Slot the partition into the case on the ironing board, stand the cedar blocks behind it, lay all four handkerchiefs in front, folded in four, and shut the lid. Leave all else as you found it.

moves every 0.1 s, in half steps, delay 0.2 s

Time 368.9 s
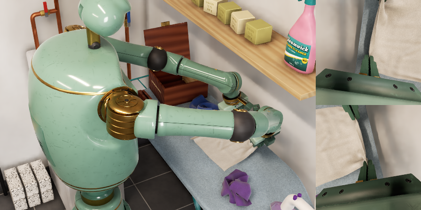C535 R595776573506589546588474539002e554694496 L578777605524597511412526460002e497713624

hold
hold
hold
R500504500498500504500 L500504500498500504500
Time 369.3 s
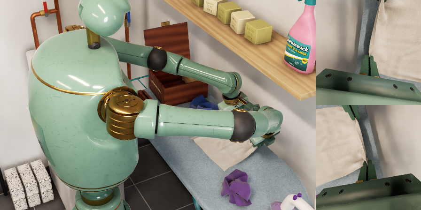C535 R595776573506589546588474539002e554694496 L578777605524597510412526460002e498713624

R500508500496500508500 L500512500496500508500
R500512500494500510500 L502516500496500510500
R500512500494500510500 L502518500496500510500
R500512500494500510500 L500516500496500510500
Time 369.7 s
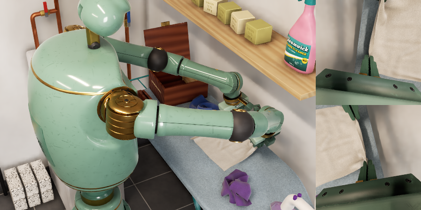C535 R595777573503589545589477540002e554695497 L578778605521597509411523460002e498713622

R500510500496500508500 L500512500496500508500
R500504502498500506500 L500506500
R498500500 L498502500
hold
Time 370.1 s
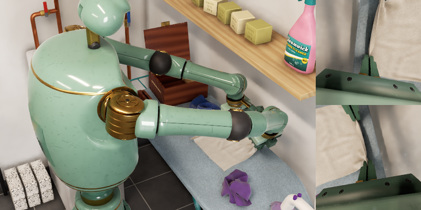C535 R595780573497591541590485541002e553698502 L578782605513599506410515459002e501711613

hold
hold
L500500500500500500522
hold
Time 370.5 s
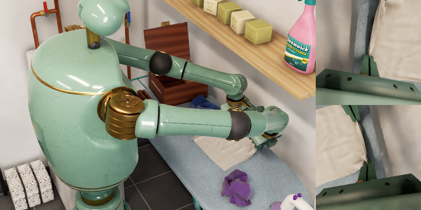C535 R595780573495591541590486541002e553699503 L578782605513599506410514459002e501711612

hold
hold
L498498498
hold
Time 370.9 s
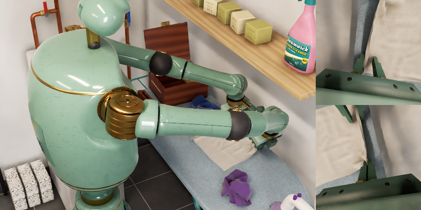C535 R595780573495591541590486541002e553699503 L578782605513599506410514459024e501710612

hold
hold
hold
L500488500
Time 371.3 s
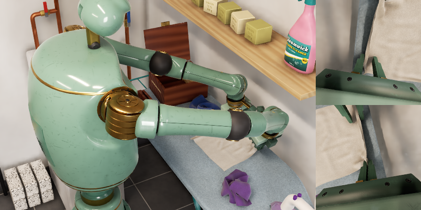C535 R595780573495591541590486541002e553699503 L578782605513599506410514459024e501711612

L500476500502500498503
L498466502
L496464502502502498503
L492466506502502496500
L486472512502500496506
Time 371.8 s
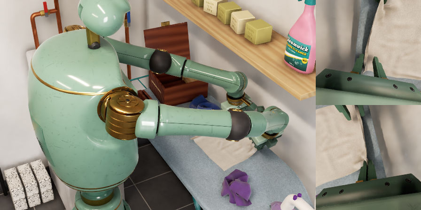C535 R595780573495591541590486541002e553699503 L578778605514599507410516459027e500710616

L479480521500500496500
L473486521500500496503
L475490521
L480492517502500498500
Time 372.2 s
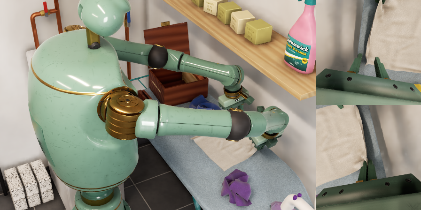C535 R595780573495591541590486541002e553699503 L575772607517598508410519460037e498711627

L488494508
hold
hold
hold
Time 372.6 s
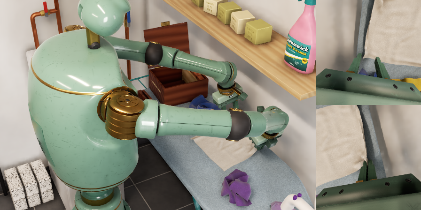C535 R595780573495591541590486541002e553699503 L571771611519598509411521460040e494712634

hold
hold
L502504506498500504500
L504508514496500508500
R500500500 L506510518494500510500
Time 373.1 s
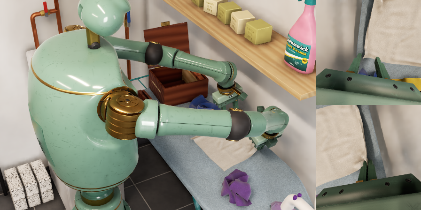C535 R595780573495591541590486541002e553699503 L571771611519598509411520460040e494712634

L509514520494498510497
L506520516496500508500
L502526510498500506500
L500530506
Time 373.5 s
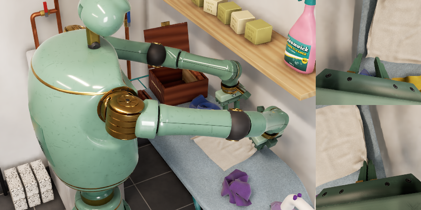C535 R595780573495591541590486541002e553699503 L573774615511599505410512459037e496711630

L502530502500500500497
L500526502
L500520498
hold
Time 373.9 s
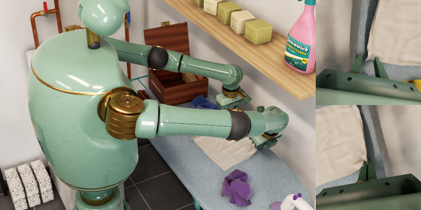C535 R595780573495591541590486541002e553699503 L573780616509600504409509459034e498712625

L500502500
hold
hold
L498498500500500500467
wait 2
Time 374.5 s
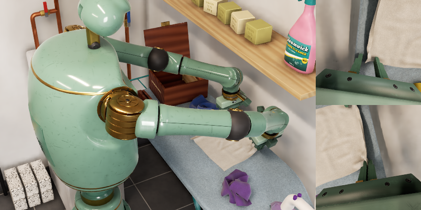C535 R595780573495591541590486541002e553699503 L573782616509600504409510459034e498713623

hold
hold
hold
R496490498500500498500 L496490498502500498500
R494480496502500496500 L494480496502498496500
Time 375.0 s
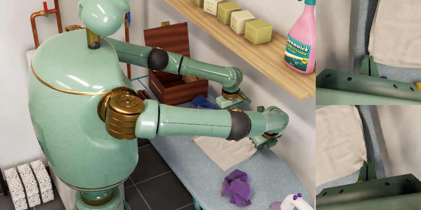C535 R595780573495591541590486541002e553699503 L573782616509600504409510459002e498713623

R492474494 L490474494502498496500
R490474494502498496500 L488472494502500496500
R486476492502498496500 L486472492502500496500e489494536
R484476490504500494500 L482474490502498494500
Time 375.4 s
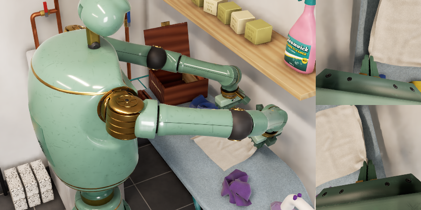C535 R594777573497591542590484540002e554696500 L572779615511599505410512459002e496713628

R480474489504500494500 L478474487502498494500
R476476487504498494500 L476474485504500494500
R474478483504498492500 L472476483504498492500
R471482481504498492500 L468480483504498490500
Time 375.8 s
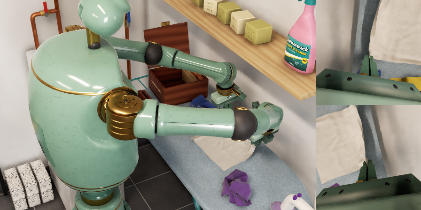C535 R591772571501590544589479541002e555690493 L569773613516598507411517458002e493713636

R467484479506498492500 L461482479504498490500
R463486479506498490500 L459486477506498490500
R461488477506498490500 L459488475506498490500
R459492477506498490500e493492460 L457492475506498490500
